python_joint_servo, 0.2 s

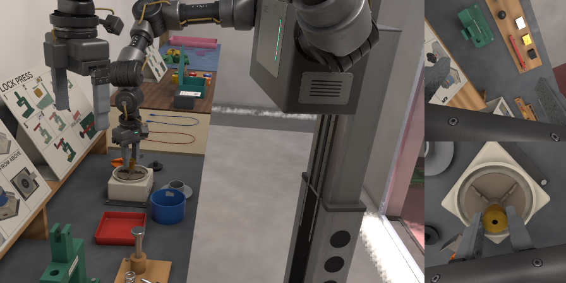R joints 85 19 -127 94 -52 -7 -152, 489 -191 120, 0 -1 -100, 70 71 0, 28. L joints 134 34 -137 100 -66 32 -173, 532 341 468, 0 0 -100, -64 77 0, 110. Torso joints 892. Base. Camera 410 965 685, -14 -91 -39, -99 13 7
right.servo_j([1.490, 0.337, -2.214, 1.634, -0.913, -0.117, -2.648])
right.gripper.move(0.028)
left.servo_j([2.337, 0.597, -2.391, 1.738, -1.145, 0.550, -3.013])
left.gripper.move(0.110)
torso.move(0.892)
base.move(0.000, 0.000, 0.000)

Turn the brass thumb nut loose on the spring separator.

right.servo_j([1.490, 0.332, -2.213, 1.629, -0.914, -0.115, -2.647])
right.gripper.move(0.038)
left.servo_j([2.336, 0.596, -2.392, 1.736, -1.145, 0.551, -3.015])
